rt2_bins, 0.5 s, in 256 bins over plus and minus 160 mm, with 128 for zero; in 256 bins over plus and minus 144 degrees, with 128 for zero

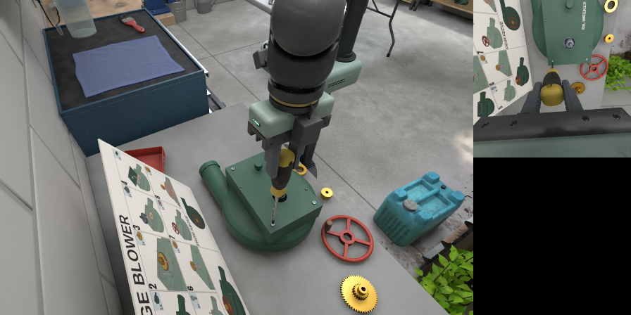R 501 542 293, 4 5 -100, -100 1 -4, 32. Camera 704 757 629, -32 -59 -74, -87 50 -2

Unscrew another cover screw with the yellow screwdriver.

0 129 129 122 128 128 139 203
